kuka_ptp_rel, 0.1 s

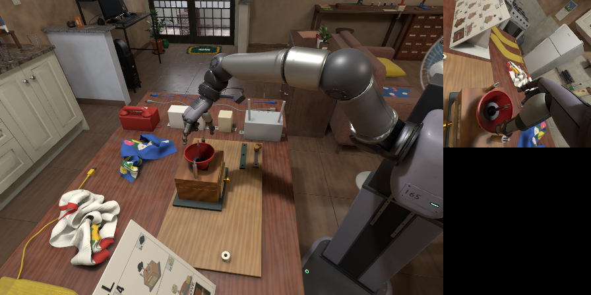R joints 138 9 -79 90 79 -70 -84, 382 -527 1092, 0 4 -100, 97 -25 -1, 51, tips 13 -4 104, 13 84 105, 5 36 63, -8 34 56. Torso joints 752. Base. Camera 713 -104 1501, -54 -54 -65, -70 72 -1

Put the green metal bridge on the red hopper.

PTP_REL {A1 0.76, A2 -1.28, A3 -1.82, A4 4.31, A5 0.73, A6 1.13, A7 -1.26}
GRIP(34.1)
SET_thumb({thumb_x 0.1, thumb_y 3.1, thumb_z -5.7})
SET_index({index_x 0.0, index_y -7.3, index_z -8.4})
